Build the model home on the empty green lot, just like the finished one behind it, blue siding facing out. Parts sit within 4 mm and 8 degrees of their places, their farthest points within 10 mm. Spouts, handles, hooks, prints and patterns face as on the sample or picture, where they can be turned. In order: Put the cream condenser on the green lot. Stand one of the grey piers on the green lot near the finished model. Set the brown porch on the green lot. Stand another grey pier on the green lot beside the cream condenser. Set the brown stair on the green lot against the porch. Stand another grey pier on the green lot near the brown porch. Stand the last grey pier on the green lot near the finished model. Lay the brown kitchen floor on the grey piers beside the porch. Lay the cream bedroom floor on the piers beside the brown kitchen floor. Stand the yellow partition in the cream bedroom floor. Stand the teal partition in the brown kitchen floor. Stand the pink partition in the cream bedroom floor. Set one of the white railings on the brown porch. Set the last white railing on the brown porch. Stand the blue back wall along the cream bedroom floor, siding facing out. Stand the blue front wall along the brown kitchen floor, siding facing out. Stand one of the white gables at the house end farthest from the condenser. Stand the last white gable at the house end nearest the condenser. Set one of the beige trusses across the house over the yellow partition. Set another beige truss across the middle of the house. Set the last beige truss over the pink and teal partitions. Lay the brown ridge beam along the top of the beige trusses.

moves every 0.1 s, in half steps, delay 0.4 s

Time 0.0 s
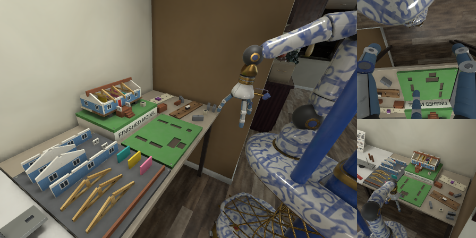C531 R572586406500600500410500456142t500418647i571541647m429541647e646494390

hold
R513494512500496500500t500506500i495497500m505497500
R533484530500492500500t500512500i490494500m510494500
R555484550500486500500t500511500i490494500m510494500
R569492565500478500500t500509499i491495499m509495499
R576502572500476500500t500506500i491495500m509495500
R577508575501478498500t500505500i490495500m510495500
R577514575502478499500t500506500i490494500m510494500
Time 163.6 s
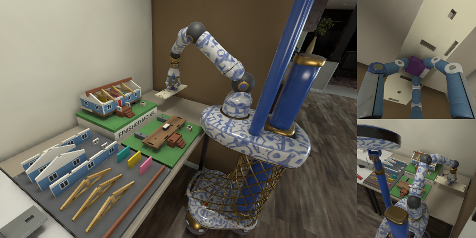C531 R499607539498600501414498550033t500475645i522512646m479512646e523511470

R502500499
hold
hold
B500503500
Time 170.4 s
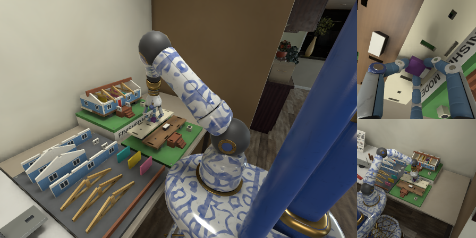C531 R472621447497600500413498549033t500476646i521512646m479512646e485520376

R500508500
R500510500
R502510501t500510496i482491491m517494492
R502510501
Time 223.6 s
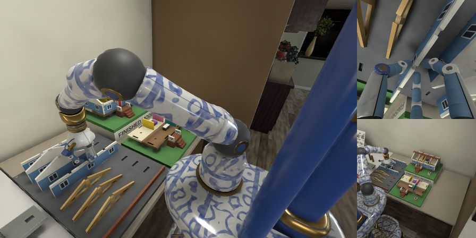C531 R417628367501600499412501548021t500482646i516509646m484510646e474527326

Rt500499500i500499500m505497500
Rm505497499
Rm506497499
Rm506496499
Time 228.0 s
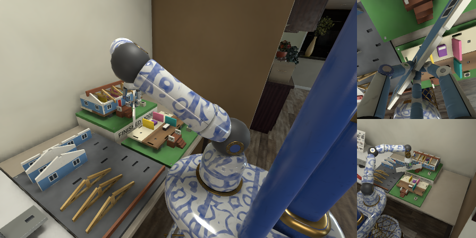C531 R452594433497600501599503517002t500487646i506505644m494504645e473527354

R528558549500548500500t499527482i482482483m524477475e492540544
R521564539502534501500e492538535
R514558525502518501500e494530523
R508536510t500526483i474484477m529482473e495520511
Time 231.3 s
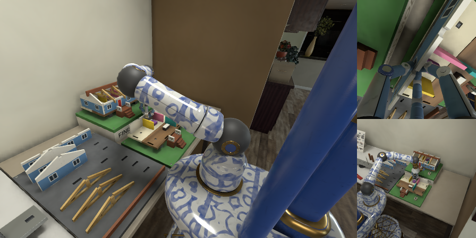C531 R463620451498600500587502452003t500487646i506505644m494505646e468544371

R500498500t500492500i509504501m489505500
R502490501t500490500i512505502m486506500
R502476499t500494501i510504503m489504501
R501464496t500499501i505501502m496501501
R493450494500492500500e505480491
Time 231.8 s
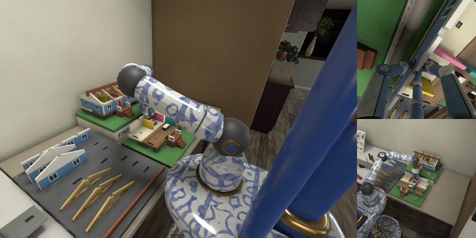C531 R464620451498600500587501452009t500484645i508507643m492507645e468544371

R482444489500482500500e504480486
R463458475499462502500t500501500e502478478
R447476465499444504500e501480473
R442488461501434504500e500482471
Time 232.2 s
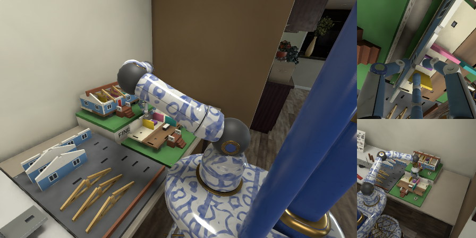C531 R464615450498600500588502452029t500477647i519511646m480512646e469541370

R444492462503432505500e499484473
R442494461503432505500
R440496461503432505500
R438498460503432505500
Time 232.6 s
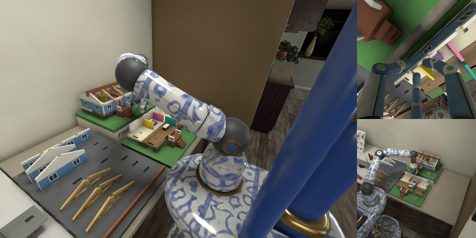C531 R455607445497600499598503482028t500478647i519511647m481511647e470537366

R438500460503434505500
R435500457505432505500e498498477
R433500457507434506500e496500476
R430502454507432504500e495502480
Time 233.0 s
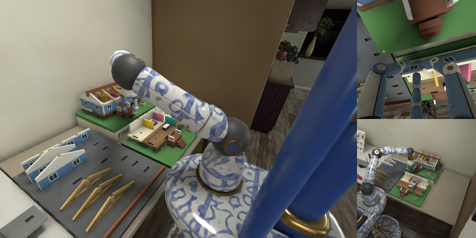C531 R443606437494600499595506532028t500478647i519511647m481511647e470533360

R430502454505432504500e496504484
R430506454507434506500
R430506454507434506500
R430506454507432504500
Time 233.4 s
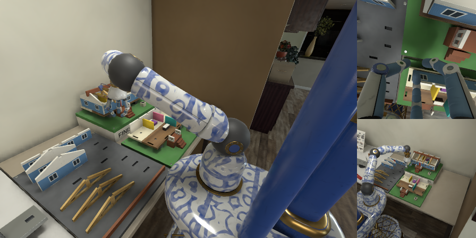C531 R427606426490600499563506578028t500478647i519511647m481511647e469533355

R430508454509432505500
R434508455509434506500
R435508455509434506500e489520493
R437512458511434505500
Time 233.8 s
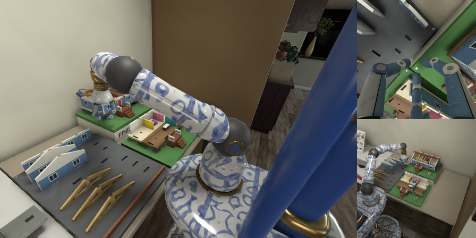C531 R413607417488599499524504597028t500478647i519511647m481511647e468534353

R437516458511434505500
R440514461511432505500
R442516463511434505500
R438522460513436506500
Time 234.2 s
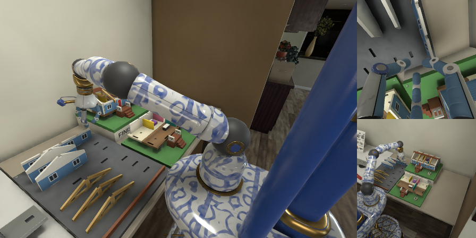C531 R399609408485599499475497597028t500478647i519511647m481511647e467537352

R438528460513440506500
R447536465509454505500
R460540472505470504500
R478526488502486501500
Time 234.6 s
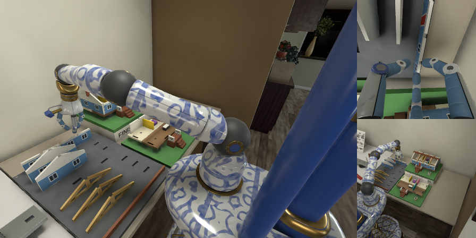C531 R386613399482598500432488573028t500478647i519511647m481511647e464543353

hold
R500500500499500502500
hold
hold
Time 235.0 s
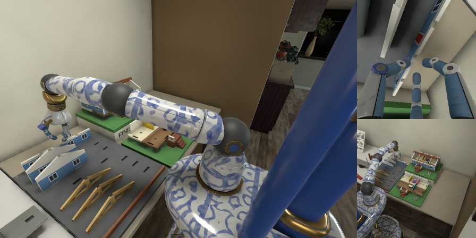C531 R376620392480598501414482549028t500478647i519511647m481511647e462553356

R502506501t500503500i498499500m502498500
R502516501t500503499i496498499m504497499
R500524500t500509496i488493494m512493494
R500528500t500502499i497499499m503499499
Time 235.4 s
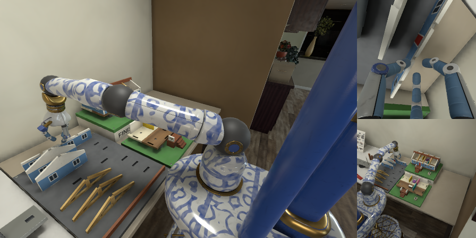C531 R376620392479598500414482548028t500478647i519511647m481511647e462554357

R502526501t500506498i493496497m507496497
R501520498t500497502i503502502m497502502
R500512500t500496502i505503503m494503503
R500508500t500495503m492503504
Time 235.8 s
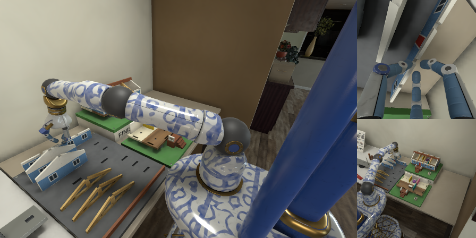C531 R376624392479598500414482548013t500484644i512507644m488507644e461555356

R500504500m495502502
Rm499500500
hold
Rt500501499
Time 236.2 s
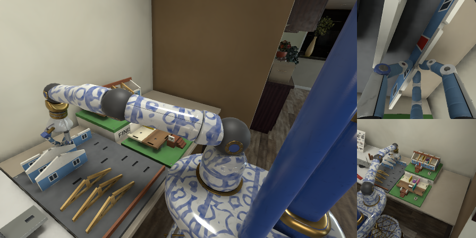C531 R376628392479598500414482548020t500481646i515509646m484509646e461557356

Rt500505499i497498500m503499500
Rt500506499i495497500m504498500
Rt500505500m504498500
Rt500505500i495497500m504497500
Rt500499500i495497499m504497500
Rt500499500i494496499m501500500
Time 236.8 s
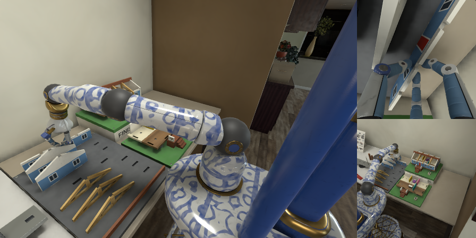C531 R376628392479598500414482548021t500482647i516510647m484509646e461557356

Ri494496499
Ri494496499
Ri494496499m499500500
Rt500511495i486492491m513492493
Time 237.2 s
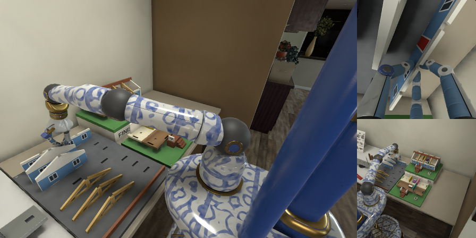C531 R376628392479598500414482548013t500486647i512507648m487507647e461557356

Rt500521489i476485480m525485483
Rt500528482i469481469m531482473
Ri471482472m528484476
Ri471482472m527484476
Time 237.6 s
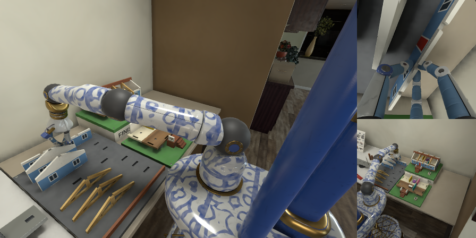C531 R376628392479598500414482548011t500484647i508505648m488507647e461557356

hold
hold
hold
hold
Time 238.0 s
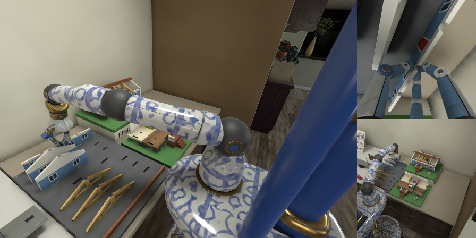C531 R376628392479598500414482548002t500487646i504504646m494505644e461557356

R499496502
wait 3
R500486500
R500472500
R500456500500502500500
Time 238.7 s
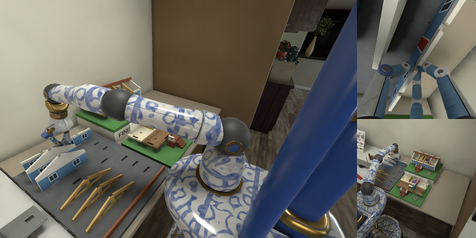C531 R376628392480598500414482548002t500487646i504504646m494505644e461557356

R504444501e502482499
R521428508
R542418514498500499500
R565422520497500497500
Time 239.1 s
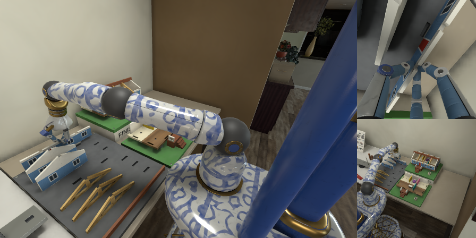C531 R376624392479598500414482548002t500487646i504504646m494504644e461555356

R579432524497498495500
R588442528498498493500
R593448530
R595456530498500493500e534440482
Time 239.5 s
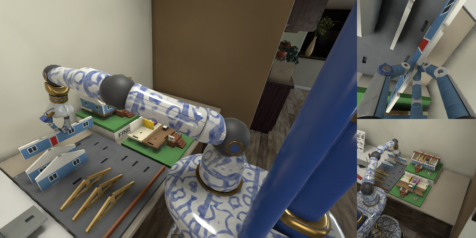C531 R382609394479598500415482549002t500487646i504504646m494504644e463546353

R599460531498500493500
R597466531498500493500
R601468532498500493500
R601472534498500493500
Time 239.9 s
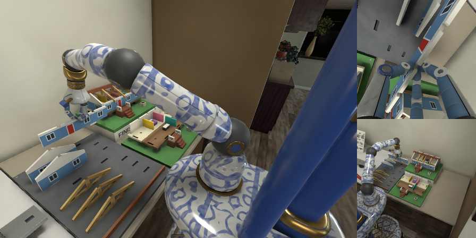C531 R400597400482598498414485548002t500487646i504504646m494504644e471529348

R603474534498500493500
R603476534498500493500e534466503
R603478534498500493500
R603482532498498493500
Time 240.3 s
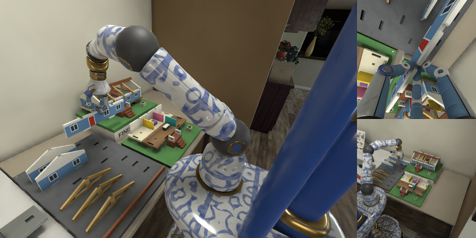C531 R421590407485599496413489549002t500487646i504504646m494504644e479517346

R603486532498498493500
R605488535500500494500
R605490535500500494500e529480514
R605494535498500493500
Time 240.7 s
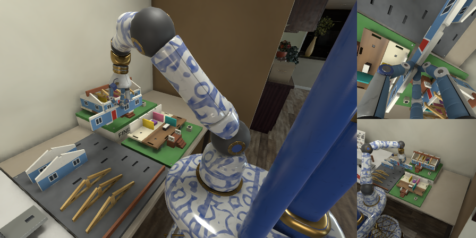C531 R443586414489599494413493549002t500487646i504504646m494504644e488508347

R605498535498500493500
R603502534498500493500
R605506535498498491500
R601514534498498493500e511500530
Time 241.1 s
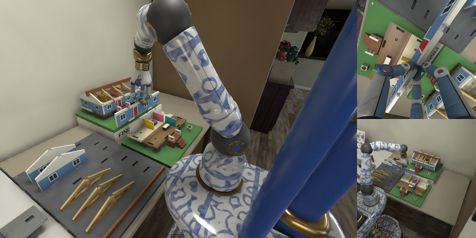C531 R465583420492599493412496548002t500487646i504504646m494504644e496502350

R595526530498500493500
R581548524
R559570518
R532588511e473526538
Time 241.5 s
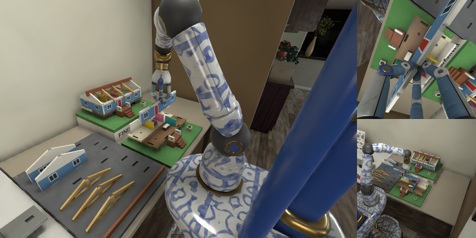C531 R486585428496600492412500547002t500487646i504504646m494504644e502499355

R509594505501500498500e463534536
R500582500e469532529
R501562498
R501532498
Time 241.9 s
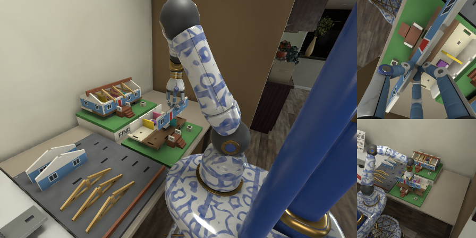C531 R502597433498600490412503548002t500487646i504504646m494504644e501501363

R500510500
R500500500
hold
hold
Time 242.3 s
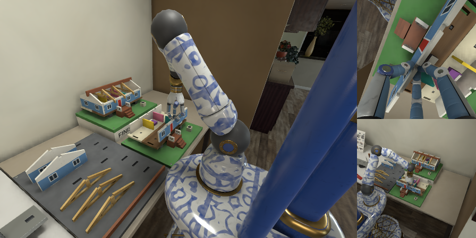C531 R502613433499600490412504548002t500487646i504504646m494504644e495507370

R497500503500498506500
R495504505503496513500
R495506505502498515500
R496506501501498511500i472481472m527485477
R498506501
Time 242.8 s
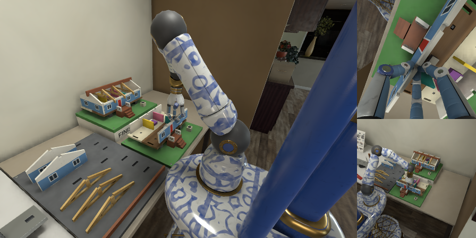C531 R502613433498600491412503547002t500487646i504504646m494504644e495508370

R500506500
R500508500
R500506500
R500504500
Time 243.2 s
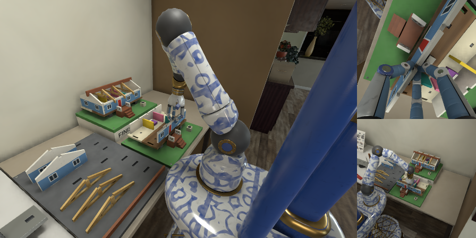C531 R501615434490599492411495546002t500487646i504504645m494504644e498506372

R501506498
R501510498
R500512500
R500512500
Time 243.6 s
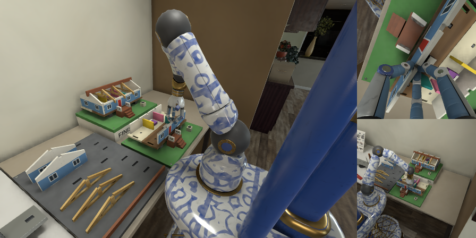C531 R501616434490599492411495546002t500487646i504504645m494504644e498507373

R500512500
R500510500
R500510500
R500510500
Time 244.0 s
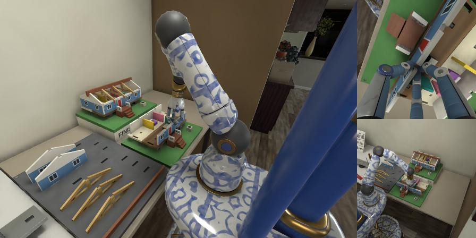C531 R501618434490599492411495546002t500487646i504504645m494504644e497507374

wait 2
R500504500t500515492i483488487m516490489
R500500500t500501499i498499499m502499499
R500500500t500499500i501500500m499500500
Rt500499500i501500500m499501500
Rt500499499i501500499m499501499
R500500500t500498500i502501500m498501500
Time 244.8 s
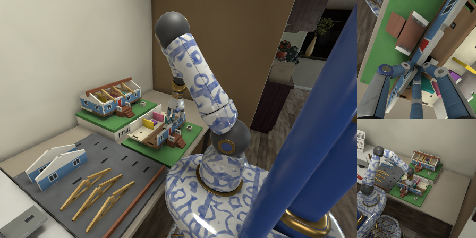C531 R501619434490599492411495546002t500487645i504505645m494505644e497508374

R500496500t500492500i512505500m492504501
R498490499t500487500i518508500m489505502
R498478501t500491500i515507500m489505502
R496464501t500498501i507503501e501490482
R486454492m496502501e502484469
